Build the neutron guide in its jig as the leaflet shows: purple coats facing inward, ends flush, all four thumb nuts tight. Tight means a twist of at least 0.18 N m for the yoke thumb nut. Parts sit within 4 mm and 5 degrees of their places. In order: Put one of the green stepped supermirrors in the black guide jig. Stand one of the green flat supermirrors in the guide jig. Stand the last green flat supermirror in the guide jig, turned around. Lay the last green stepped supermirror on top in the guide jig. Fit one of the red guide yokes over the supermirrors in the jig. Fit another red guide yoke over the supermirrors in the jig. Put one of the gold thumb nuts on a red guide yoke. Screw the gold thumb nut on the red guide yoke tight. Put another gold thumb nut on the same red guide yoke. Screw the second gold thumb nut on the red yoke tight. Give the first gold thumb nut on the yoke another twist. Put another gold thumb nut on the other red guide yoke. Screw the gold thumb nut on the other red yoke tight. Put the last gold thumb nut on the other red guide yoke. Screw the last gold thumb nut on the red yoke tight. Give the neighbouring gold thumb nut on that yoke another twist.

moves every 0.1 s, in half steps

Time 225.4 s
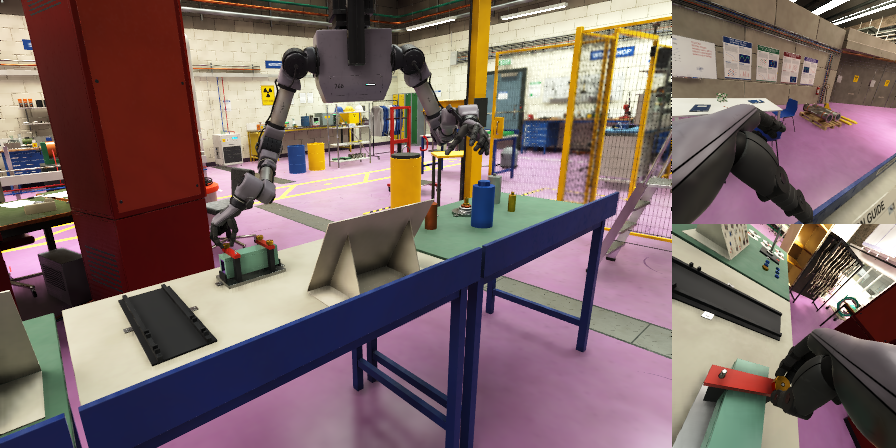C516 R402615582501600499402501479017t515529624i522561625m505562625r488543556l472540551e434541668 L601539568442566452456524587096t515512623i526395624m505394625r484394622l460398603e619535692

R498498502502606500500
R498498502502606500500
R500498502502604500500
R500498502502582500500
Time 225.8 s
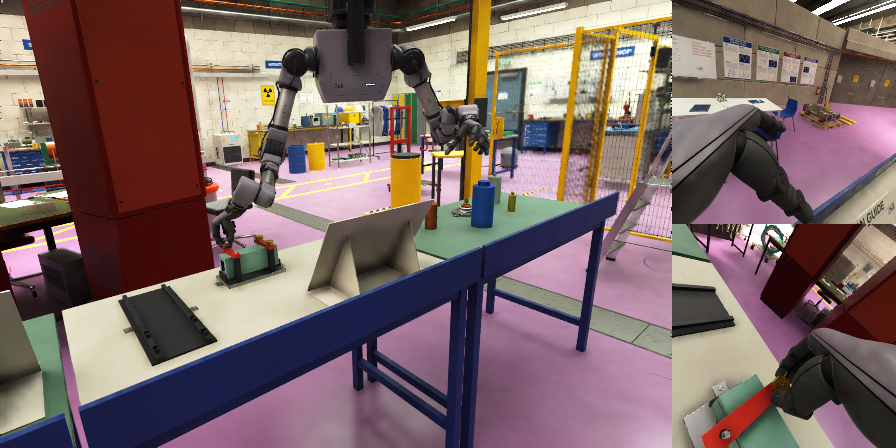C516 R402615582500600499413501550017t515530624i522561625m505562625r488543556l472540551e440544649 L600539568442566452456524587096t515512623i526395624m505394625r484394622l460398603e619535692

R500498502502556500500
R500498502502528500500
R500498502502510500500
hold
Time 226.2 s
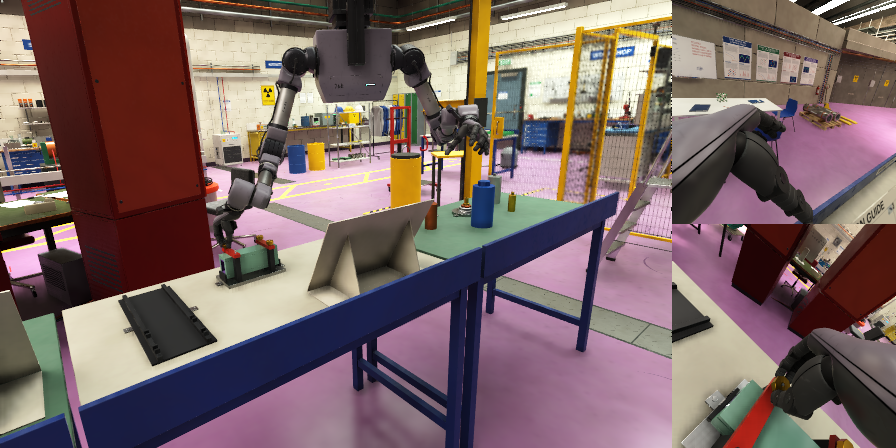C516 R402615582500600500424500565017t515529624i522561625m505562625r488543556l472540551e441543642 L600539568442566452457524587096t515512623i526395624m505394625r484394622l460398603e619535692

hold
Rt502519494i499490497m500489495
Rt500502500i500499500m500499500
Rt500499500i500501500m500501500
hold
Rt500500499i500501499m500501499
hold
Rt500497500i500504500m500504500
